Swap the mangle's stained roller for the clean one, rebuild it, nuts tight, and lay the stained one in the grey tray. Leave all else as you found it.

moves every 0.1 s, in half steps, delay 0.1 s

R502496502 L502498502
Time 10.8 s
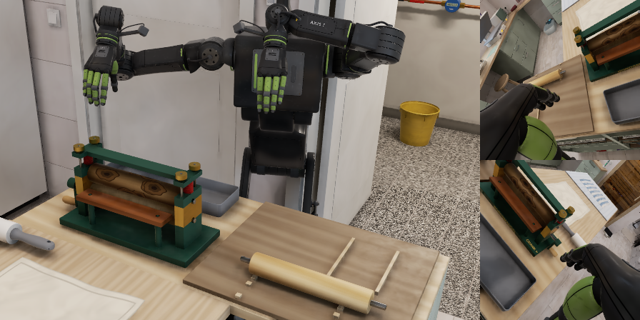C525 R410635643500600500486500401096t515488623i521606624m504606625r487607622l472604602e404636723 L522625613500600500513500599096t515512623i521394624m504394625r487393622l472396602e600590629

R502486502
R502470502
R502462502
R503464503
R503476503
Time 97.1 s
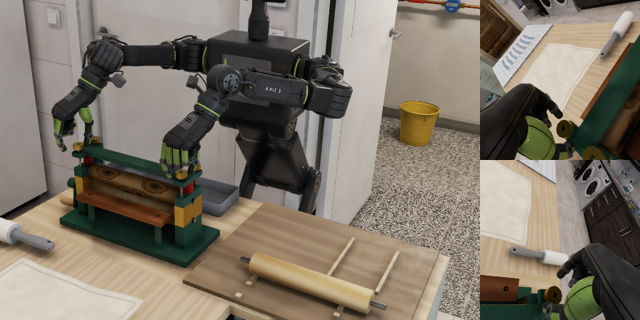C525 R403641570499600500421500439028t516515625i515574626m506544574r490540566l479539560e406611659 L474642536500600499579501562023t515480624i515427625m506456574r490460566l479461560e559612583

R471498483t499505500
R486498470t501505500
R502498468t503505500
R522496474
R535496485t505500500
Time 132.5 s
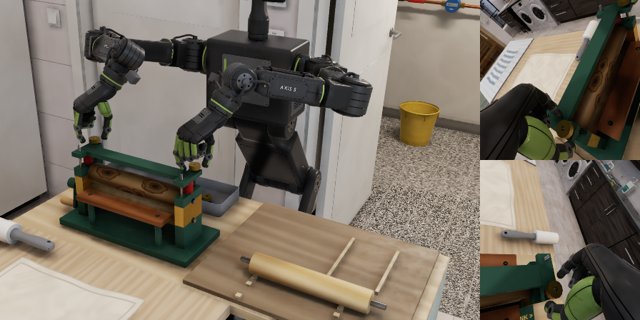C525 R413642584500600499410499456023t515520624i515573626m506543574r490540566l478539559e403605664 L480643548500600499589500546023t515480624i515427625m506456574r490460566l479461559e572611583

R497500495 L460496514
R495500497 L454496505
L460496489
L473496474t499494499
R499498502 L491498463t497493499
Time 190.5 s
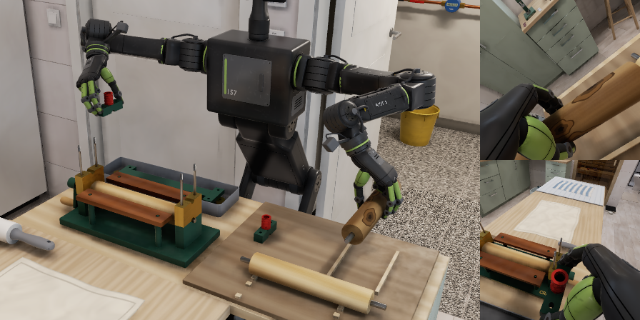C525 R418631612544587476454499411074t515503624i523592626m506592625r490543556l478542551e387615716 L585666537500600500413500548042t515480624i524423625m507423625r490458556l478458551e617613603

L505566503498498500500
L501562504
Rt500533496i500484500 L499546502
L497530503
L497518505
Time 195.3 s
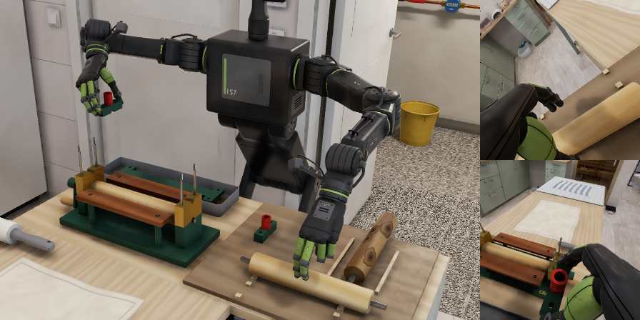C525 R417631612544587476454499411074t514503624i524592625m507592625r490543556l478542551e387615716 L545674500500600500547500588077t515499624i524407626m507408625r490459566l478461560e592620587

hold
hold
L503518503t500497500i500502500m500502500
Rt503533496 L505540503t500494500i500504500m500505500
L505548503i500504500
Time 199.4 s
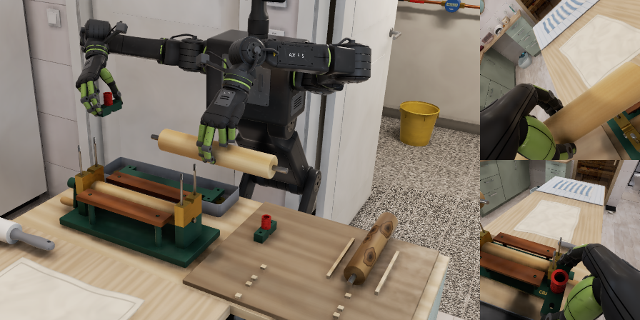C525 R417631612544587476454499411074t514503624i524592625m507592625r490543556l478542551e387615716 L487627534500600500546500589042t515482625i523425625m506425625r490457556l478459551e567590589

L384494572e404486512
L386494572e402488518
Rt504534496 L389494569498498500500e399492525
L402496562e406498528
L418498553e418502527
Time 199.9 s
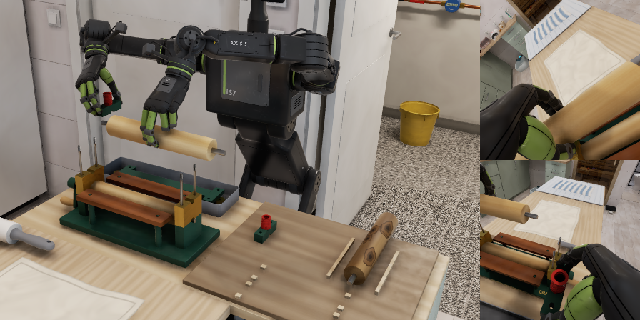C525 R417632612544586476454499411074t515503624i524592625m507592625r490543556l478542551e387615716 L455627553500600499545501589042t515482625i523425625m506425625r490457556l478459551e541588594

L438512540e437508522
L456530530e454516514
L478552518e475526500
L494566508e494530491
L502574501e497534486
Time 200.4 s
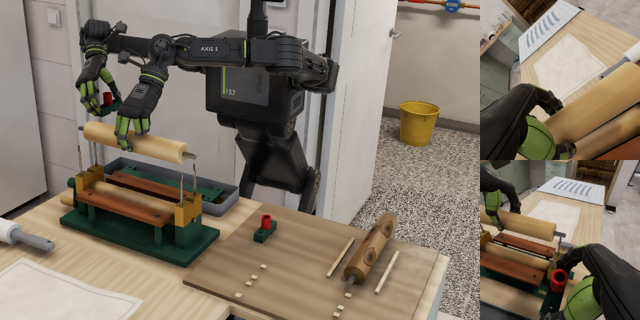C525 R417632612544586476454499411074t515503624i524592625m507592625r490543556l478542551e387615716 L444639559500600499545501589042t515482625i523425625m506425625r490457556l478459551e531592596

L504576501e497536486
L505562503e498528490
L503540503e497520495
L503514503t503456482l500500499e496510499
L503500503e496504501
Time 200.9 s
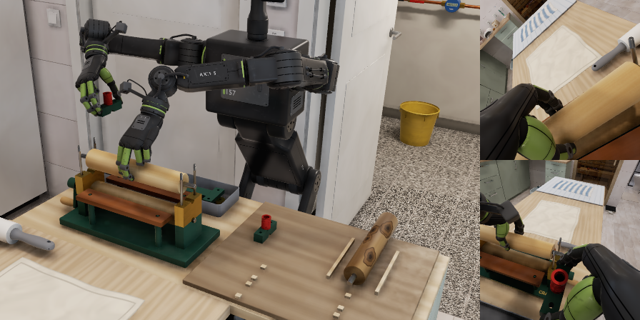C525 R417632612544586476454499411074t515503624i524592625m507592625r490543556l478542551e387615716 L444654559500600499545501589042t515482625i523425625m506425625r490457556l478459551e532599593

Le496502501
hold
L504496501
L504504501
L504512501498502500500
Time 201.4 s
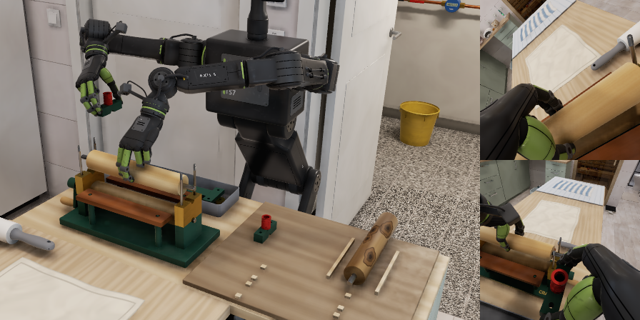C525 R417632612544586476454499411074t515503624i524592625m507592625r490543556l478542551e387615716 L444655559500600499545501589042t514482624i523425625m506425625r490457556l478459551e532599593

L504520501
L504522501498500500500
L505524503
L503520503
L502510501e492506502
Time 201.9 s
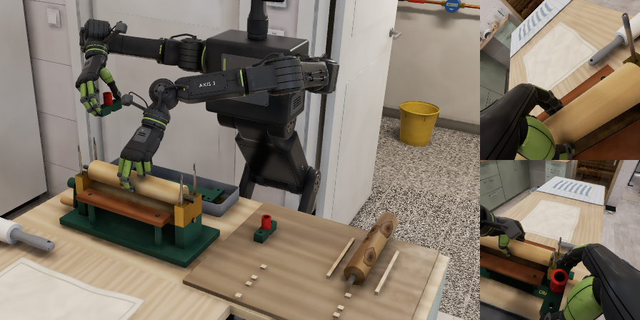C525 R417632612544586476454499411074t515503624i524592625m507592625r490543556l478542551e387615716 L444663559500600498546502589042t514482624i523425625m506425625r490457556l478459551e531603592

Le495498503
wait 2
L502498501t502465489i499518496m500518494
Lt500488498i500506499m500506499
L505496503t500501500i500499500m500499500
L503494503t500503500i500497500m500497500
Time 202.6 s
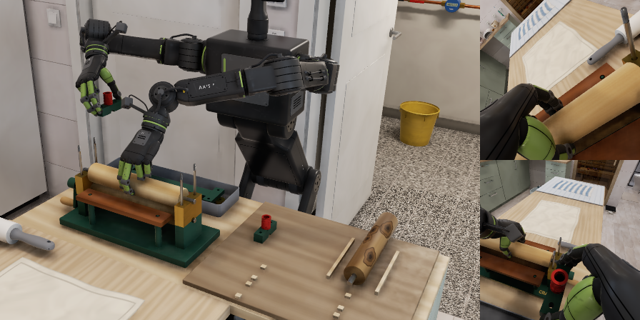C525 R417631612544586476454499411074t515503624i524592625m507592625r490543556l478542551e387615716 L444663559500600498546502589043t514483624i523425625m506425626r490457556l478459551e531602592

Lt500504500i499495500m500495500
L502490501t500516499i500483499m500484499r500500503l500501503
L504474501t501526498i500474499m500474499r500501504
L504452501t501525498m500475499r500502507l501502506
L504424501t501515499i500489500m500485500r500501504l501501503
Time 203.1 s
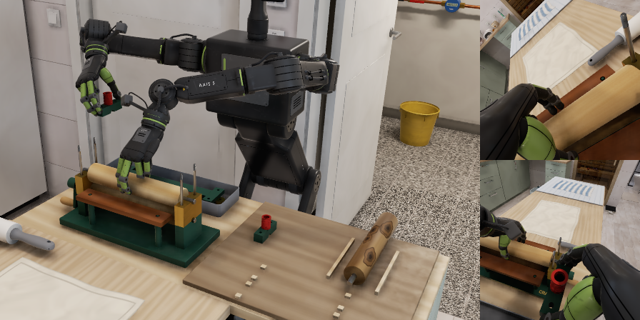C525 R417632612544586476454499411074t515503624i524592625m507592625r490543556l478542551e387615716 L444659559500600498546502589086t515503624i523402625m506403625r490458559l478460553e532600593

L506402499i500496499r500499504e500458516
L516398496r500500502l500500502
L531408490r500500502
L555434480t500499500
L577458470r500501501l500500502
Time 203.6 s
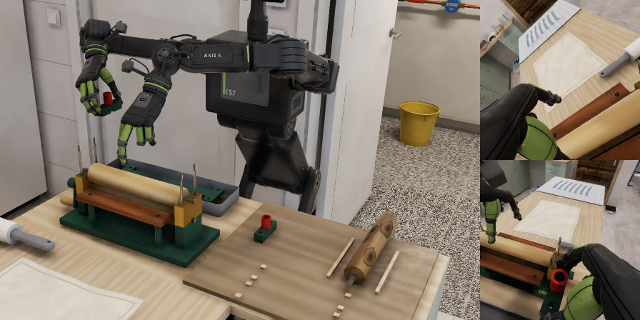C525 R417631612544586476454499411074t515503624i524592625m507592625r490543556l478542551e387615716 L448635558500600498546502589096t516513623i523398626m506393625r490459564l478461558e538590594

L594480462r500501501e580488480
L605494457502500500500r500501501e590496480
L614500455r500500501l501500501e598506480
L620502453502500500500r500500501e601512485
L615506457502500501500e597516492
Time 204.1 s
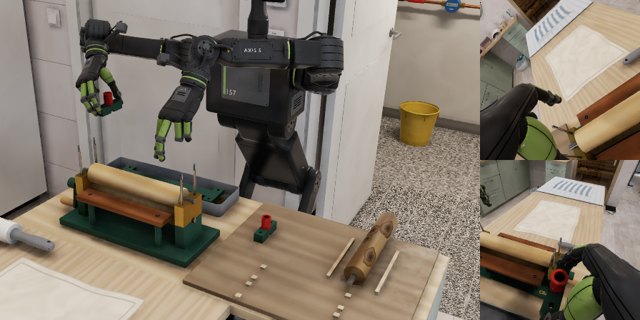C525 R417631612544586476454499411074t515503624i524592625m507592625r490543556l478542551e387615716 L475632546500600499546501589096t515512623i523398626m506393625r490460566l479461559e564590589

L608508463503500503500e590520498
L603516474506500507500e591526502
L599526485509500510500
L596538497510500516500
L594550505512500522500
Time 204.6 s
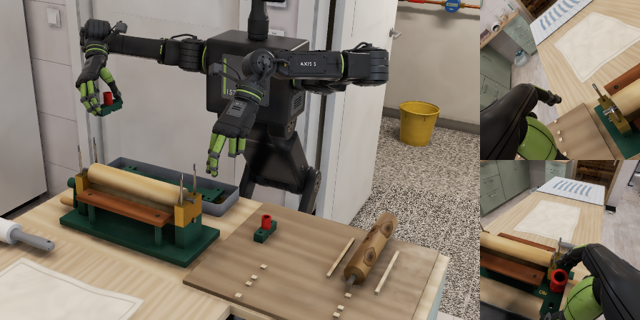C525 R417631612544586476454499411074t515503624i524592625m507592625r490543556l478542551e387615716 L503637539493600504546500589096t515512623i523398626m506393625r490460566l479461560e591598591

L595560516515502527500
L596566521518502531500
L593566524516500531500
L584564522516500529500
L565564523515500525500
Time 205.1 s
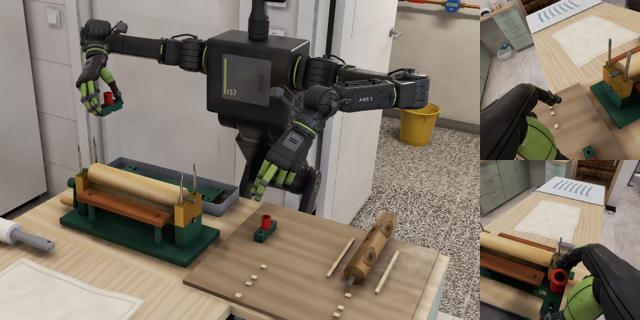C525 R418631612544586476454499411074t515503624i524592625m507592625r490543556l478542551e387615716 L527655544467593517546500589096t515512623i523398626m506393625r490460566l479461560e618615603

L540564521511500518500
L514566521507500511500e515512517
L493564520504502507500e502508501
L484550518
L483536515
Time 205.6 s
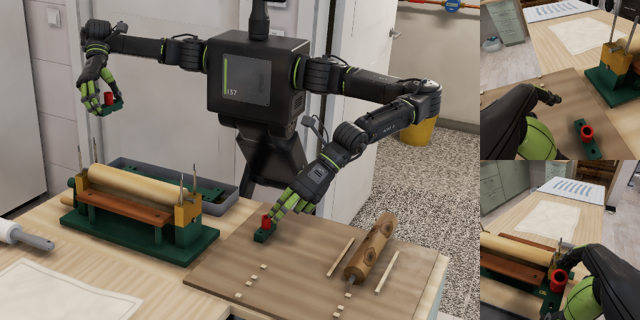C525 R417631612544587476454499411074t515503624i524592625m507592625r490543556l478542551e387615715 L533672550456586524547500588096t515512623i523398626m506393625r490460566l479461560e623620608

L490518509
hold
hold
hold
hold
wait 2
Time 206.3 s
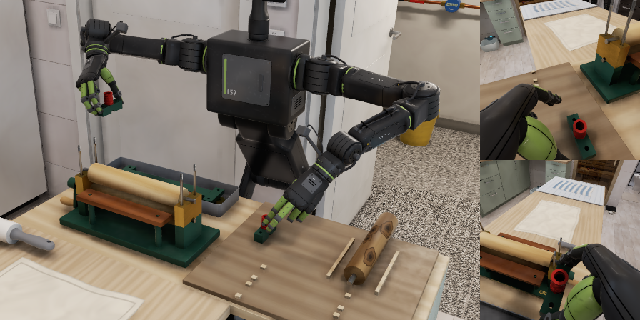C525 R417631612544587476454499411074t515503624i524592625m507592625r490543556l478542551e387615716 L531676551456587524547500588096t515512623i523398626m506393625r490460566l479461560e622621607

Rt504533496i498484500
L497504503t500489502i501502500m500505500
L488522509
L479540516
Rt501533496i499483500 L475546516t499495500m500505500
L477542516t500496500m500505500
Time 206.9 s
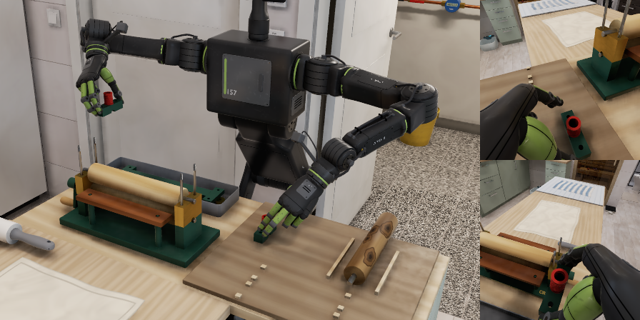C525 R417631612544587476454499411074t517503624i523592625m506592625r490543556l478542551e387615716 L527683553456587524547500588084t515501625i524405627m506399625r490460566l479461560e620622605

L484532512t500496500i500496498m500505500
L492520508t500495500i500492498m500505500
Rt500533496 Lt499500500m500505500
L499500502t500501500i500493498m500505500
Lt500493500i500501500m500503500
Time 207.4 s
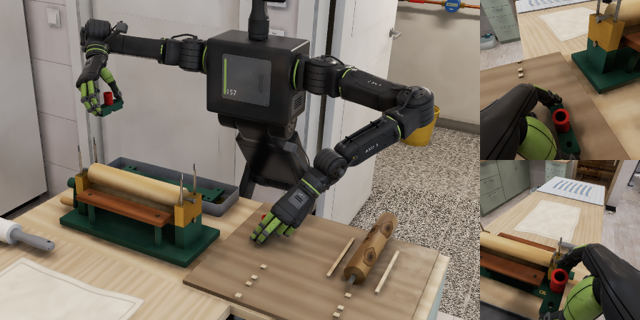C525 R418631612544587476454499411074t516503624i523592625m506592625r490543556l478542551e387615716 L524689555456587524547500588082t515499624i524397625m506405625r490460566l479461560e618623603

Lt501479500i500509503m500509500r500500497l500500498
Lt502467497i499515503m500514499
Lt501468497i499513503m500517499r500500497l501500497
Lt501468496i499512502m500521498r500500497l501500497
Lr500500497
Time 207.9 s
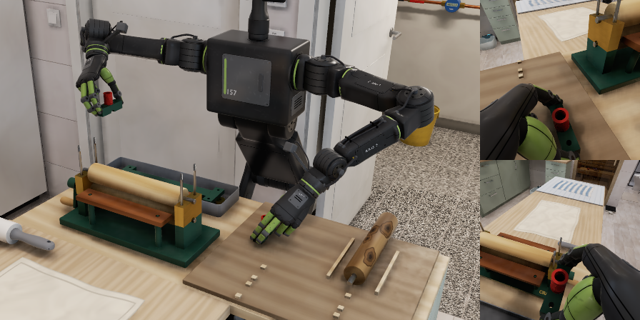C525 R417631612544587476454499411074t515503624i523592625m506592625r490543556l478542551e387615716 L524689555456587524547500588075t515494625i523403627m506405625r490460563l479461557e618623603

L502500500500498500500r500500497l500500498
Lr500500497l500500498
hold
Lr500499497l500499498
hold
L500498500
L500482500r499499499l500499498
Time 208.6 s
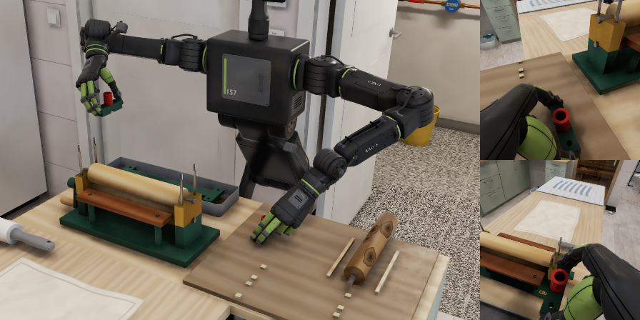C525 R417631612544587476454499411074t515503624i523592625m506592625r490543556l478542551e387615716 L524689554456587523547500588074t516494625i524404627m507406626r490459558l479460553e618623603

Rt500533496 L500458500
L498434500
L494420501r500499499l500499499e503478505
L485414500e495474497
L476416496
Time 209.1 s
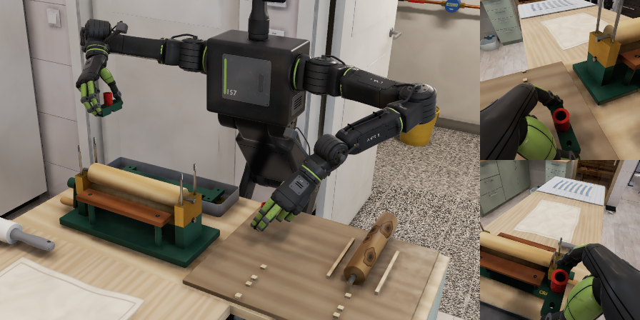C525 R418631612544587476454499411074t514504624i523592625m506593625r490543556l478542551e387615716 L523674554456587523546500589074t515494625i523404627m506406626r490458556l478458551e619619604

L468418494
L461420491
L454418491
Rt503533497 L450416490
L450416490498498500500e454458474
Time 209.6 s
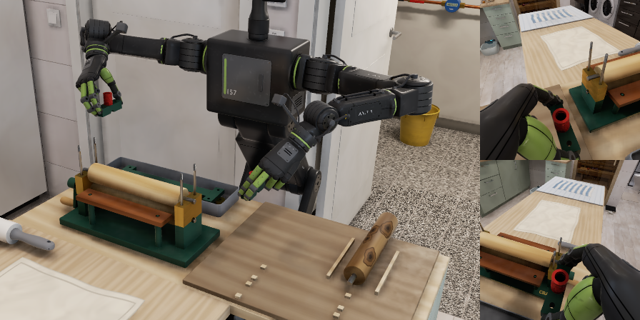C525 R417631612544587476454499411074t514504624i523592625m506593625r490543556l478542551e387615716 L513653551456586524547500588074t515494625i523404627m506406626r490458556l478458551e611612598

R500496502 L452416489
R496496484 L450424490
R491496457 L448436488
R486498427 L443454485
R483498407 L436470483
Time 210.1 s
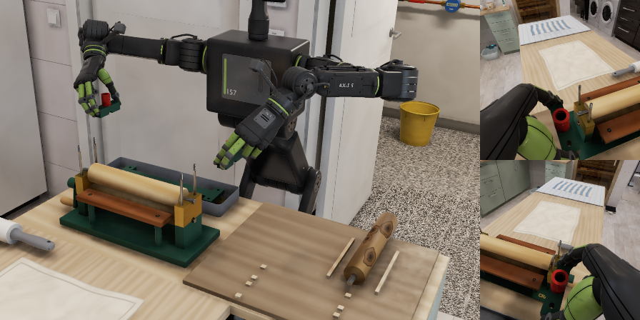C525 R416631606544586476454499411074t514503624i523592625m506592625r490543556l478542551e387614707 L499633548455587523546501589074t515494625i523404627m506406626r490458556l478458551e597603592

R482498402 L430484482498498500500t500468495i500511501r500499500
R481498406e516490414 L430494484
R485498423e517492428 L441504488
R490502443e516494447 L455508493
R494514467 L474516496
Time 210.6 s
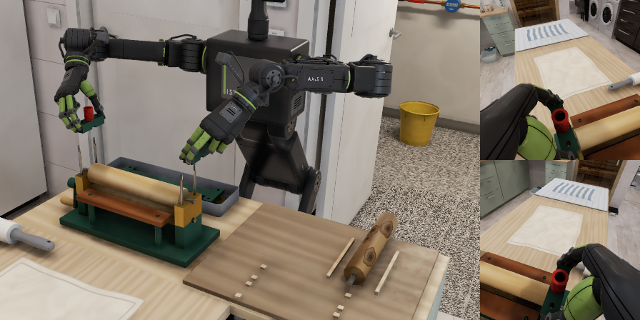C525 R411632581545586477454500411074t514503624i523592625m506592625r490543556l478542551e391612687 L481632543455587522545501589074t514494625i524405627m507405625r490457556l478458551e581601587

R499522486 L492524500e489504497
R502520500 L500520502e498504499
hold
R500498502
hold
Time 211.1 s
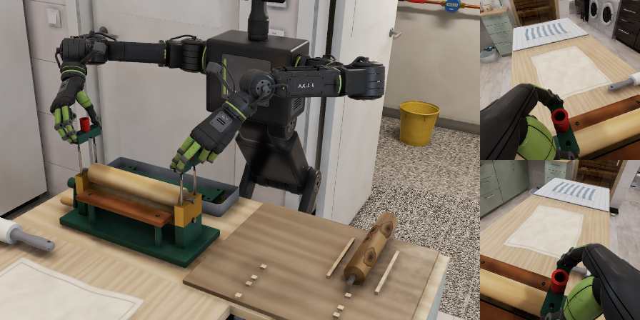C525 R410636578544586476454499411074t514503624i523592625m506592625r490543556l478542551e391614686 L478637542455587522545501589074t514494624i524405627m507405625r490457556l478458551e580602587

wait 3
L503496503t502468496
hold
Rt504533496 L503496503
hold
hold
